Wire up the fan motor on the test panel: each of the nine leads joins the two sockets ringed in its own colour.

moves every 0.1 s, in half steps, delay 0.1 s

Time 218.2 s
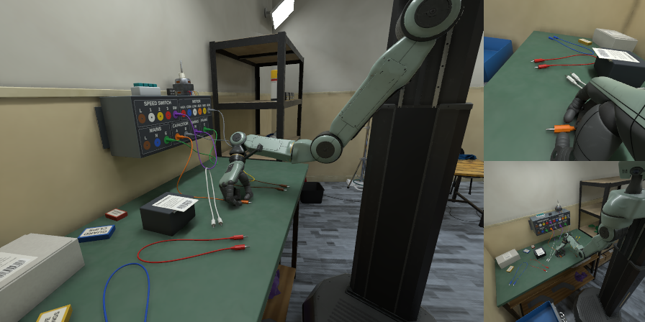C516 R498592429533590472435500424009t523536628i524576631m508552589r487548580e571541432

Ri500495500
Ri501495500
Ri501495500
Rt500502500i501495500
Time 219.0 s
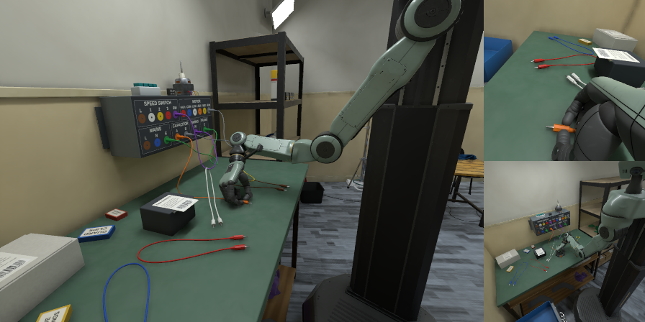C516 R498592429533590472435500424000t523541628i525568630m508552588r487548578e571541432

Rt500506498i501495498m500500496r500500496
Rt500505498i501496499m500500496
Rt500503499i500498500m500500496r500500497
Rt500502499i500499500m500500496r500501497
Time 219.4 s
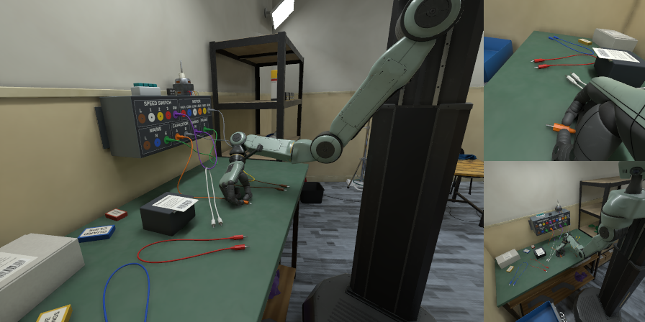C516 R498592429533590471435500424000t523542628i525567630m508552583r487548574e571541432

R500496500t500503499i500498499m500501498
R500478500t500504498i500497498m500501498r500501498
R498458499502502501500m500501497r500501498
R495454496504516501500t501505498i501496498r500501497
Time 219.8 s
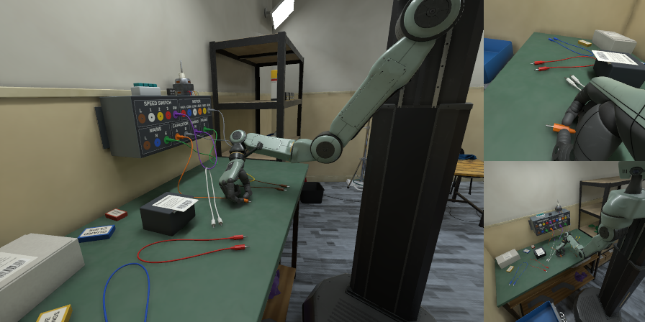C516 R497588429533590472435500424000t523542628i525567630m508552580r487549571e571541432

R496460492506530502500i501496499m500501497
R493472490506542505500t501506498i501495498r500501498
R492482491505550506500i501494497r500501499
R492480494504554508500t500507497i501493497
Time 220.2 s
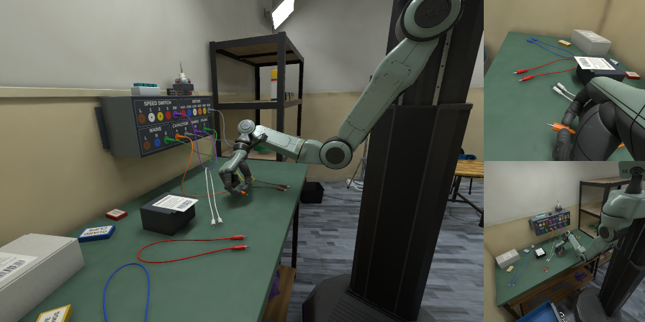C516 R495581427523592469418501443000t523542628i525567631m508554576r487551568e578545428

R493470500503556510500t500508496i501492496
R494458511501556508500t501509495i502491495
R494450521501554506500i502490495
R492442534500554503500t501510495
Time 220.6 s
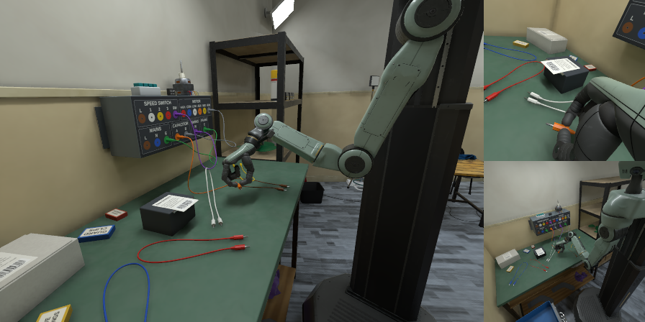C516 R493573428503594465402497482000t523543628i525567631m508554576r487551568e591551422

R492438544499556502500
R492434554499556502500
R491432561498554499500
R492432567498554499500
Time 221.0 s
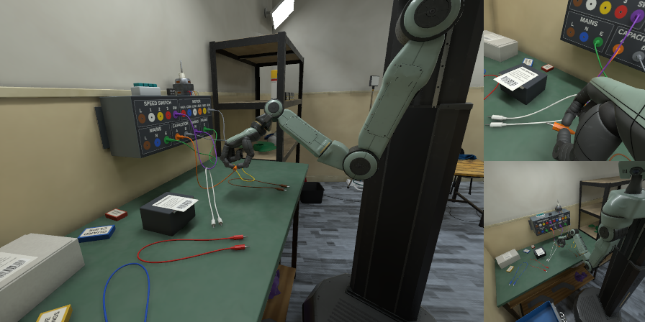C516 R491559439487593466403495525000t523543628i525567631m508554576r487551568e594552420

R492434570500556500500
R494438571500556500500
R495440569500556500500
R495442569499556502500
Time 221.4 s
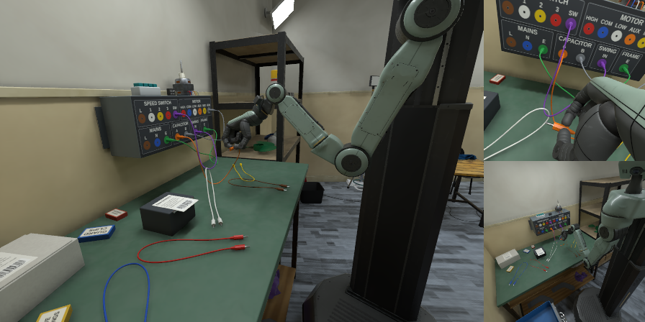C516 R488544454473593473422496563000t523543628i525567631m508554576r487551568e589550423

R495442569500554503500
R496444568500554503500
R498446566502556504500
R498446562502556504500
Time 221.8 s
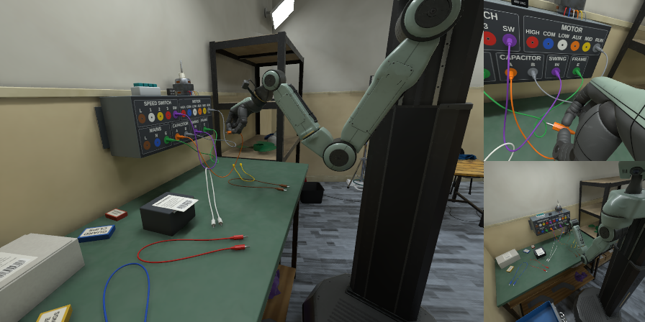C516 R487531470461591486455495589000t523543628i525567631m508554576r487551568e580546427

R502444557501556506500
R503444552502556507500
R502442550504554508500
R500440546503554510500
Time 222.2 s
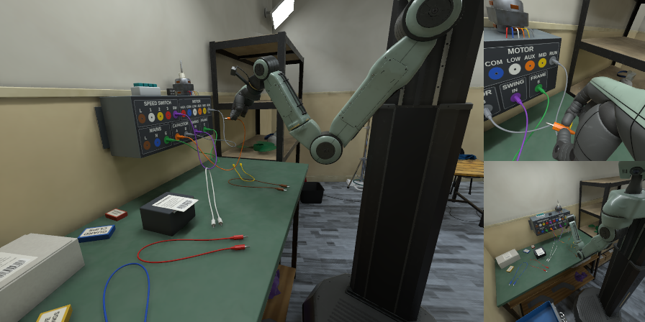C516 R487519484454589505496492600000t523543628i525567631m508554576r487551568e569540429

R497442543502556511500
R484446543500554510500
R469454544497550508500
R447484540492536501500
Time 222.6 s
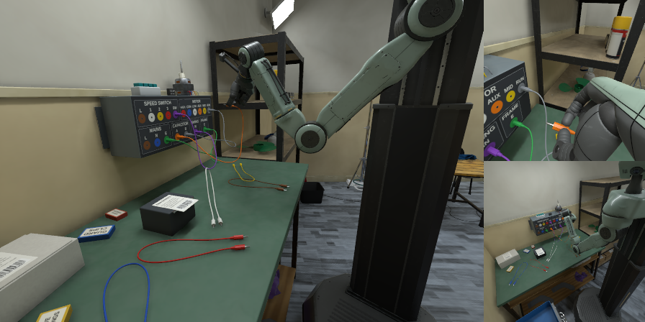C516 R485506494452584525537494593000t523543628i525567631m508554576r487551568e556531431

R429514537486518495500
R423530535488508493500t501510496i502489494
R425536533491504496500
R434536528
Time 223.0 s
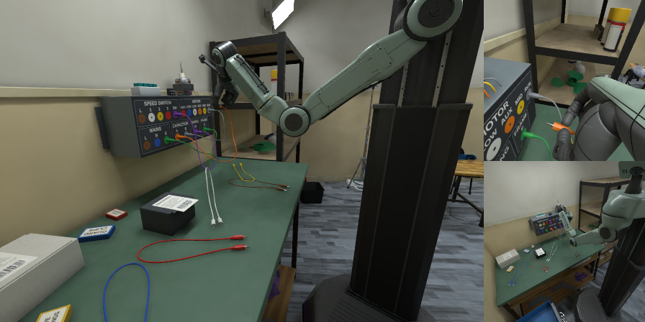C516 R470509502458588524550500587000t523542628i525567631m508554576r487551568e544518436

R447526520
R465514513
R484506505
R497502500500500500500t501509496i502491495
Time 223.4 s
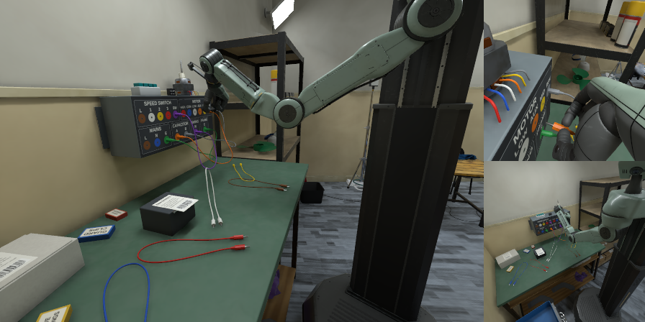C516 R460514507459588523551501586000t523542629i525567631m508554576r487551568e540511438

Rt501506497i501494496m500501499r500501499
Rt501505498i501495497
hold
hold
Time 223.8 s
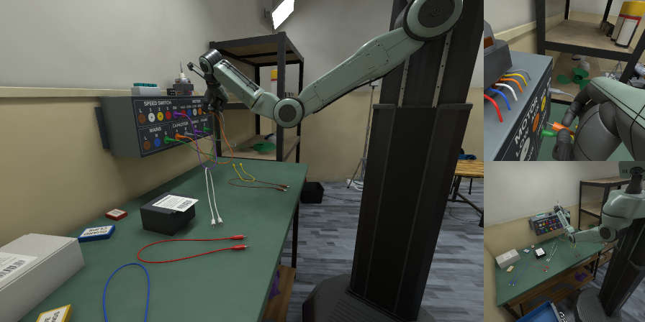C516 R460514506459588523551501586000t523542629i525567631m508555575r486552567e539511438

hold
hold
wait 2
R489500502
R480498503499498502500
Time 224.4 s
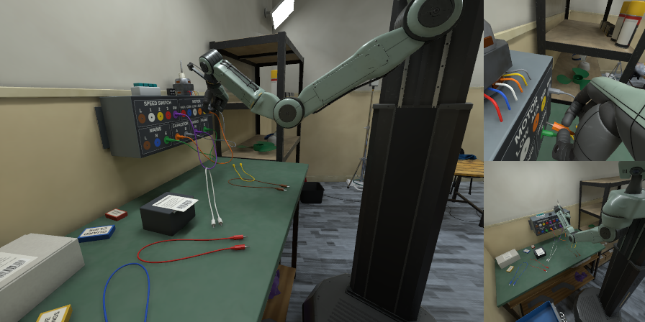C516 R460514507459588523551501586000t523542629i525567631m508555575r486552567e539511438

R483498502
R490500503
R493498502
R494498501
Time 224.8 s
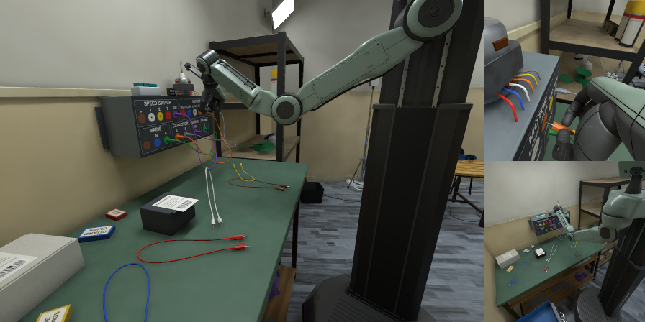C516 R457514507458588522550502587000t523542629i525567631m508555575r486552567e538509439

R496498502
R496496502
R498494503
R498494503
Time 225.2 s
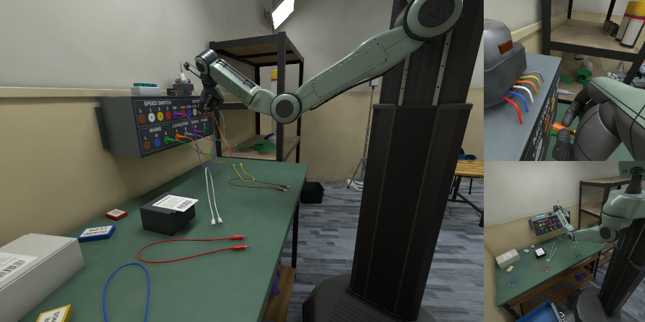C516 R456514508458588522550502587000t523542629i525567631m508555575r486552567e537507439

Rt500506497i501493496
Rt501507497
R499500502t501509496i502491495
Ri502490494
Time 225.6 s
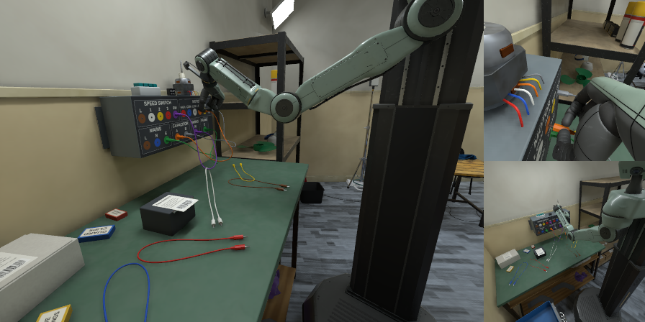C516 R456513508458588522550502587000t523542629i524567631m508555575r486552567e537507439

Rt502511495i502489494
hold
Rt502509495i502490494
Rt502515493i503486491m500499501r500499501
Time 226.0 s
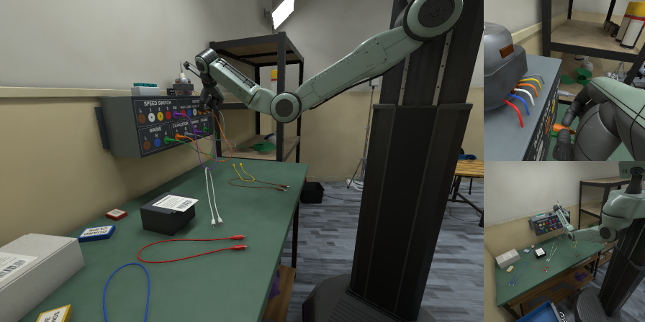C516 R456513508458588522550502587000t523542629i524567631m508555575r486552567e537507439

R500500503t504522487i505479485m500499502r500499502
R499502504t504525485i506477483m500499501r500499501
Rt504525485i505476482
R498500503
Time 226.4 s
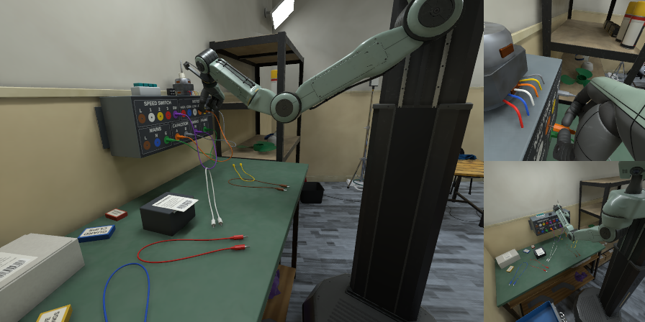C516 R455513508458588522550502587000t522543629i524567632m508554577r487551568e537507439

R494500505r500501499
R491500506m500501499
R488500506
R488502506
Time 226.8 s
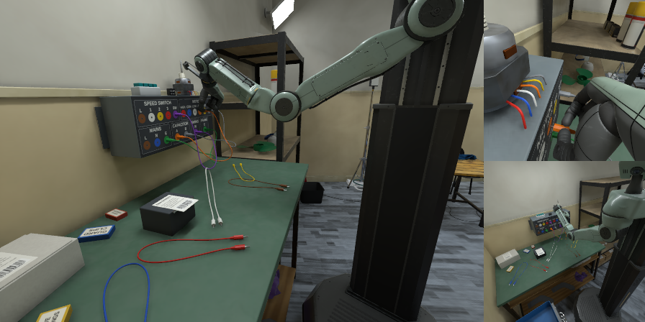C516 R454513509458588522550502587000t522543629i525567632m508554576r486552567e537506440

R488500506
R487502508
R483502509
R483502509
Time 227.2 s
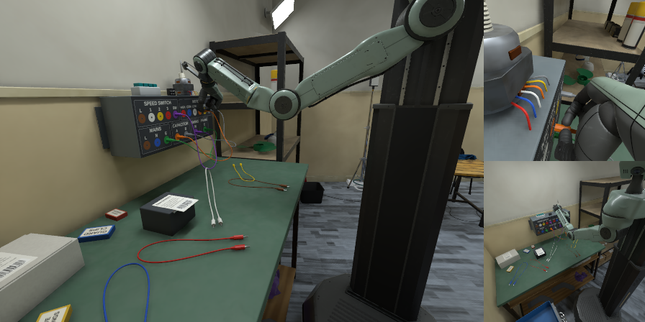C516 R453513509458588522550502587000t520544628i524567632m508554576r486552567e536505440

R484500508
R484500508
hold
R492500504
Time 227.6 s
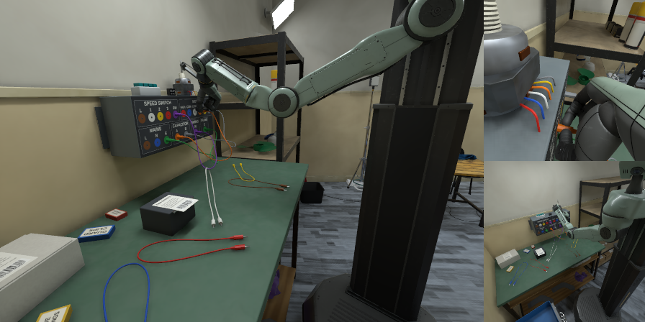C516 R452513510458588522550502587000t520544628i524567632m508554576r486552567e535503440

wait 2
R496500502t508524486
R500500500
R504500498
R507498498
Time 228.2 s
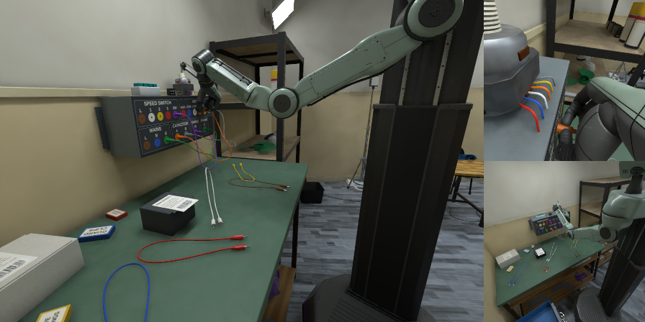C516 R452513510458588522550502587000t520543628i525567632m508554576r486552567e535503440

R507498498
hold
hold
R501498498t504513494i503487492
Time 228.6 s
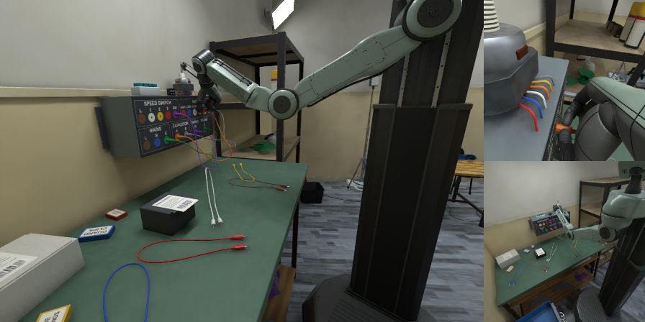C516 R452514510458588522549502587000t521543629i525567632m508554576r486552567e536504440

R498500499t499500500i500499500
Rt499499500i498500500
R500496497500500500500t499500499
R520484490
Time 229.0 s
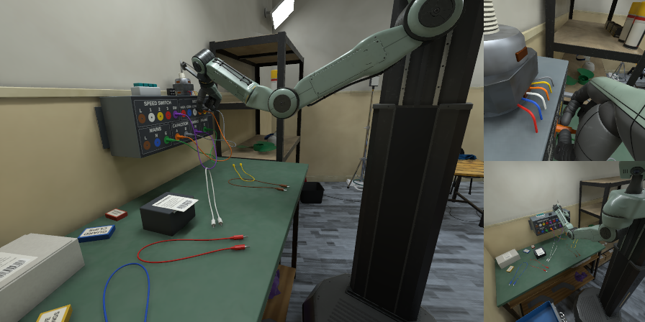C516 R452513510458588522550502587000t521542629i526568632m508554576r486552567e535503440

R543468483t500499500i499500500
R566468472t500495500i499504499
R579480465t501492500i499509499m500499506r500498505
R568510451500488497500t501490502i499511499m500499507r500498506
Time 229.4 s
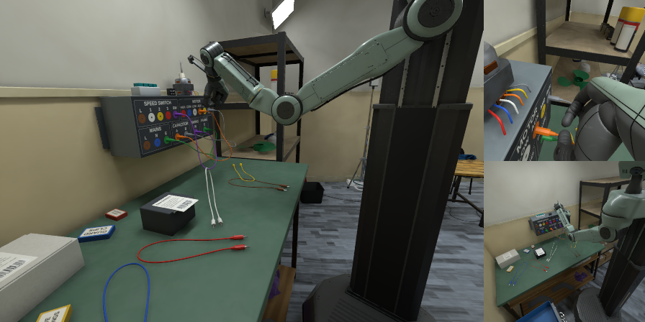C516 R463508505458588522550502587003t521540629i524570632m508554576r486552567e538509439

R546544432498472496500t501494500i499508499m500500507r500499506
R527566422498462496500t500498500m499500507r500499507
R512570418501458496500m499499506r500499506
R507570415500456497500t500501500m500499505r500498505
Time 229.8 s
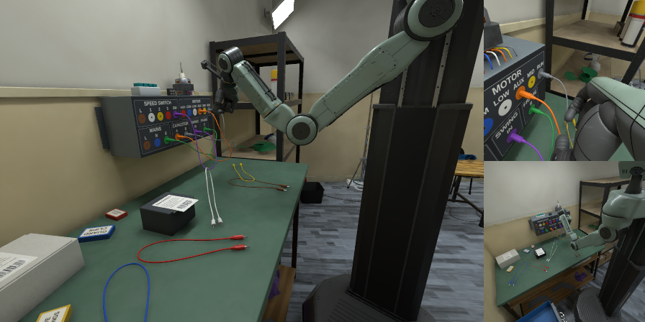C516 R472517490456589513530501595014t522533629i523579631m508553585r487550576e549525433

R507568415500456497500m500500502
R510566414501456498500m500500502
R514564415500456500500
R517564415500456500500
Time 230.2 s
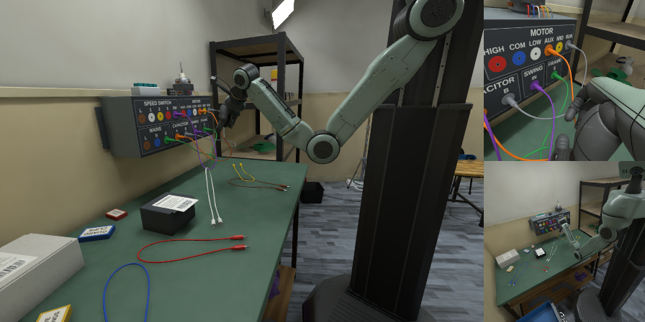C516 R474532471455590499497500600013t522534629i523580631m508553589r487548579e564538424

R519564416500456500500
R519566416500456500500
R517568418500456500500
R516566417498456499500
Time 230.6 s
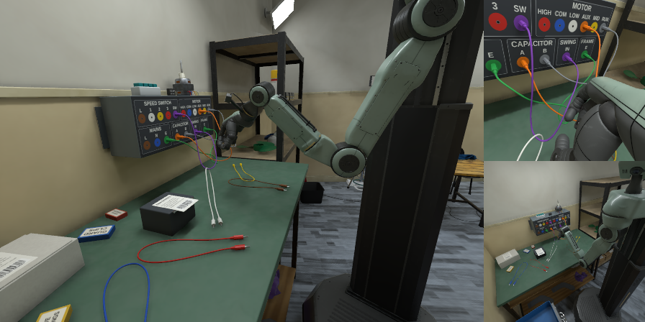C516 R478546451459590485464499593013t522534629i523580631m508552590r487548579e581548417

R514564415497456498500
R514560412498456499500
R515558411498456499500
R516554409498454499500
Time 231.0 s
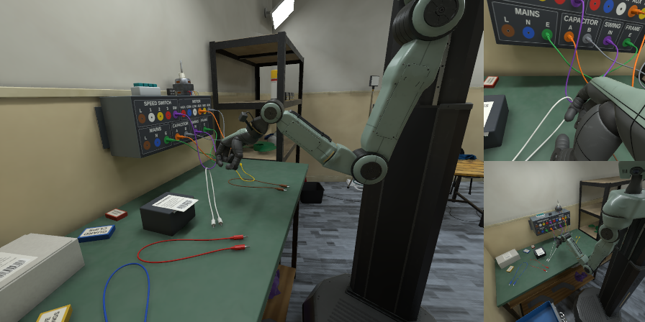C516 R482560432467590472435500576013t522534629i523580631m508552590r487548579e595553412

R519554409498454499500
R521558416497458500500
R520560425499462502500
R517558445499472502500
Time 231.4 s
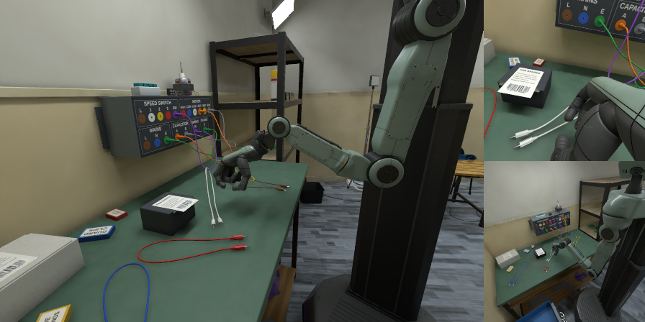C516 R487573412479590463414500551013t522534629i523580631m508552590r487548579e605555410

R513554467497484500500
R507536485
R501512496499498502500
hold
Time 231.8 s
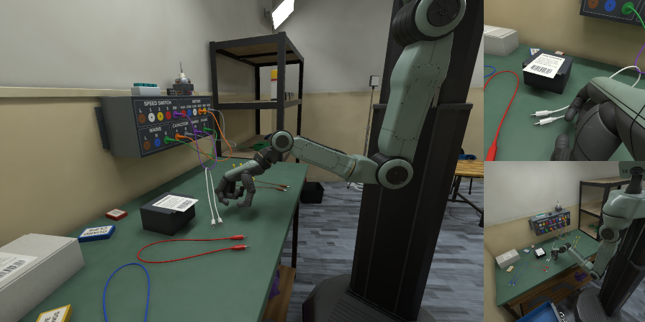C516 R489582405482590460409500541013t522534629i523580631m508552590r487548579e611555409

hold
R492514491
R479526481498500499500
R461520473
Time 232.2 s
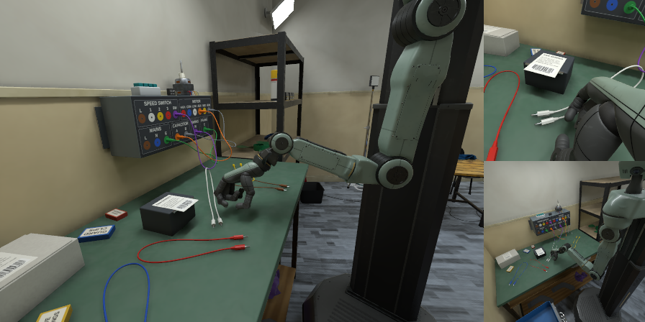C516 R488584404482590460409500541013t522534629i523580631m508552590r487548579e611555409

R446506469500498500500
R461514475
R485528486
R506522492
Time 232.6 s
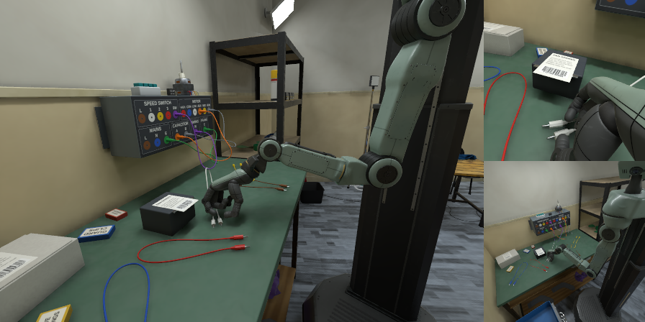C516 R479588398483590459408501540013t522534629i523580631m508552590r487548579e603554409

R516510492
R519508492
R519510492
R516512492
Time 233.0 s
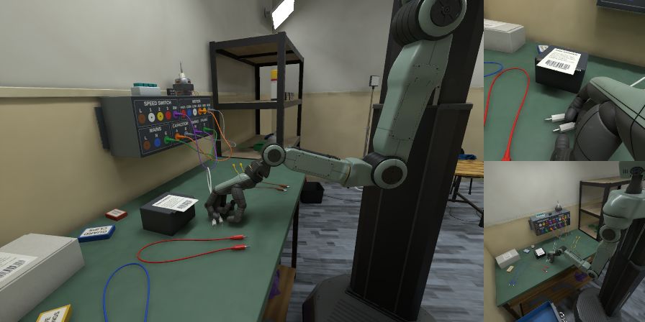C516 R482590397483590459408500540013t522534629i523579630m508552590r487548579e606555408

R511508496
R507504498i500499500
hold
hold
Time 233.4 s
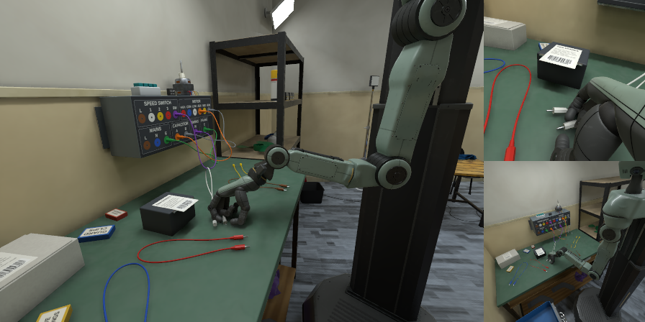C516 R484592396483590459408500540013t522534629i523580630m508552590r487548579e608555408

Rt500501500i500498500
Rt500504500i500495500
hold
Rt500504500i501495500
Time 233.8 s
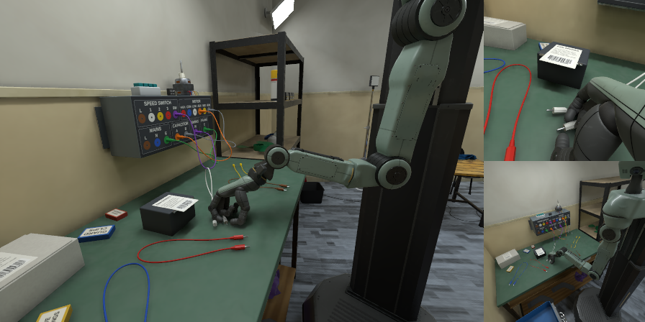C516 R484592396483590459408500540010t522536629i523577631m508552590r487548579e608555408

Ri501495500
Ri501495500
Rt500502500i500495500
Rt500502500i500495500
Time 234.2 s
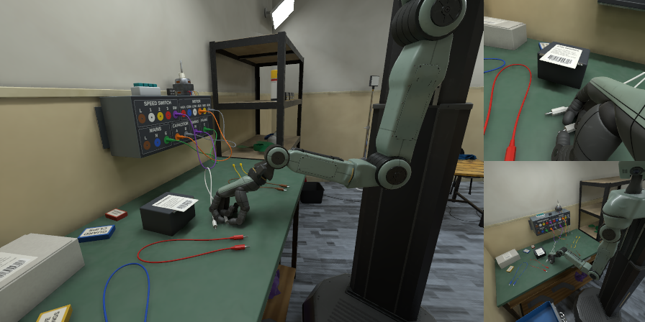C516 R484592396483590459408500540004t522539629i524571631m508552590r487548579e608555408

Rt500499500i500499500
Rt500501499i501497499m500500499
Rt500504498i501495497m500500497r500501497
Rt500507498i501493497m500500496r500500496
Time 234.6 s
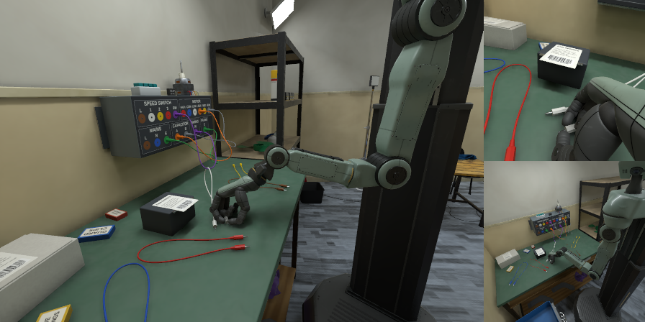C516 R484592396483590459408500540002t522539629i525569631m508552589r487548579e608555408

Rm500500496
Rt500504499i500497499m500500496r500500497
Rt501502499i500499500m500500496r500500497
Ri500498500m500500496r500500497
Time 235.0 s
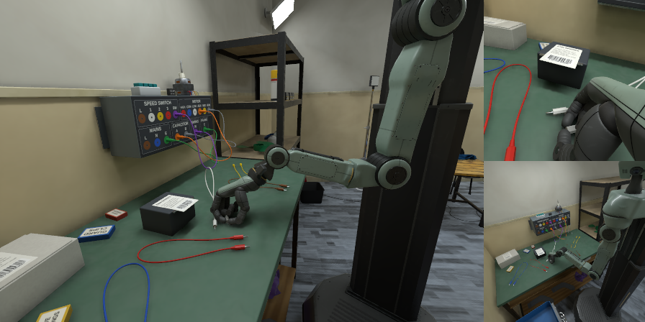C516 R484592396483590459408500540000t522542628i525566630m508553584r487549575e608555408

Rr500501497
hold
hold
Rt500503499
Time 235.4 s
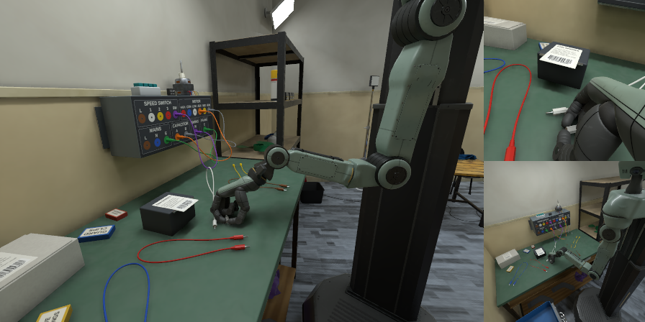C516 R484592396483590459408500540000t522541628i525566630m508553581r487550571e608555408

R500498500t500501500i500501500m500500502r500500502
Rt500498500i499506500m500500505r500499505
R500498500500498500500t501495500i499510500m500500506r500499507
R500498503500486500500t501494500i499510500m500501505r500499506
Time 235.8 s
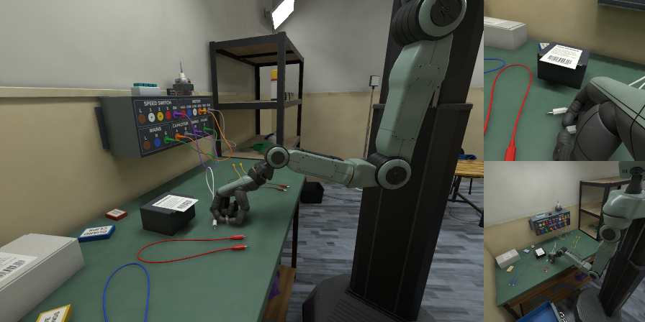C516 R484591396483590459408500540001t522540629i524569630m508552584r487549574e608555408

R500496507500474500500t500496500m500500503r500500504
R499498514500468500500m500500503
R498498519500468500500
R499498522500470500500
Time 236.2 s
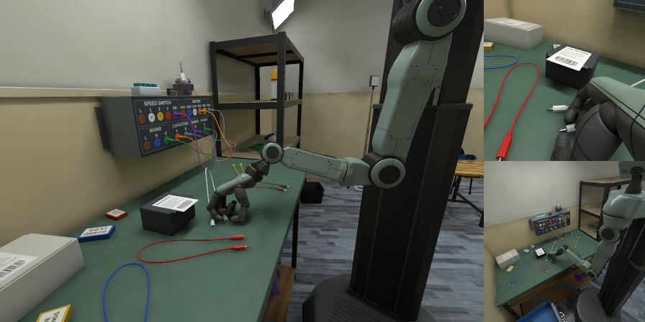C516 R484591398491590457402500521010t522536628i524577630m508552589r487549580e605555409

R499498522499476502500
R500504513500486500500
R500506503
R500504500
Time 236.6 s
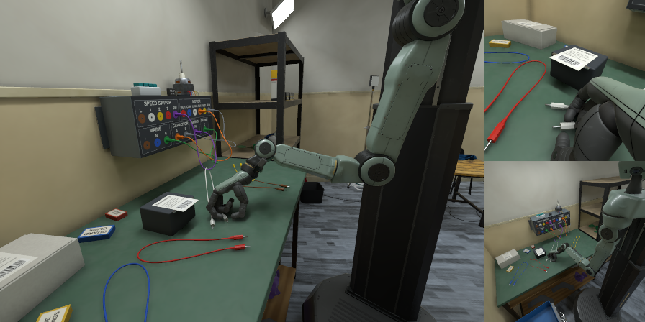C516 R484591401497590456400500506010t522536628i524578630m508553589r487549580e600554411

hold
Rt500501500i500498500
Rt500505500i500495500
hold
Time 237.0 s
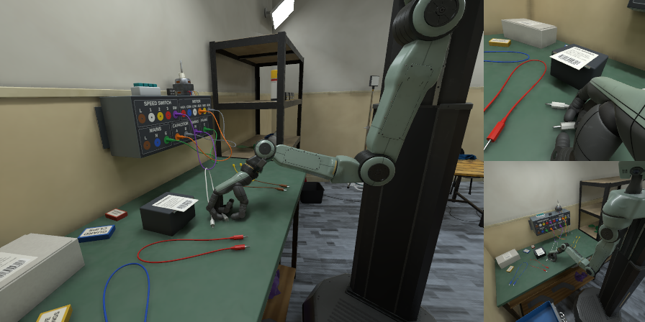C516 R484592401497590456400500506010t522536628i524577630m508553589r487549580e600554411

Ri501495500
Ri501495500
Ri501495500
Rt500497500i500499500
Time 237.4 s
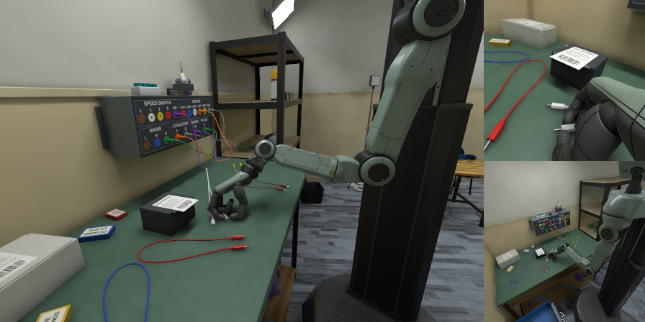C516 R484592401497590456400500506002t522540629i524571631m508553589r487549580e600554411

Rt500501499i500497498m500500499r500500499
R501502498t501504498i501494497m500500496r500500496
Rt501506498
Rm500500496r500500496
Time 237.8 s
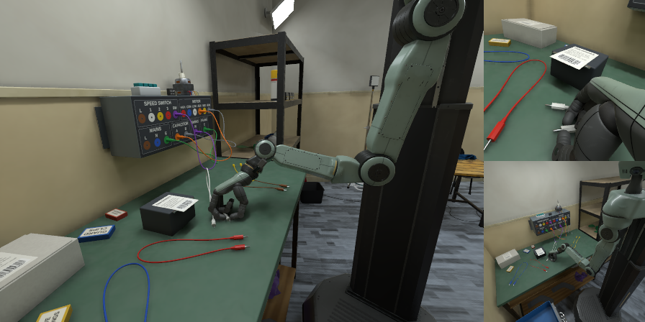C516 R485592401497590456400500506001t522540628i525568630m508553587r487549577e600554411

R500500500m500500496r500500497
Rt500505498m500500496r500500497
Rt500504499i500496499m500500496r500500497
Rt500502500i500498500m500500496r500501497
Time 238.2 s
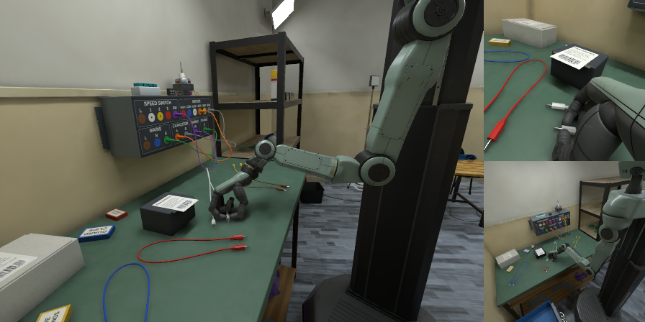C516 R485592401497590456400500506000t523541628i525567629m508553582r487549573e600554411

hold
R500500500t500500499i500501500m500499500r500501500
R500498500t500497500i499505500m500500506r500499505
Rt500495500i499509500m500500507r500499507
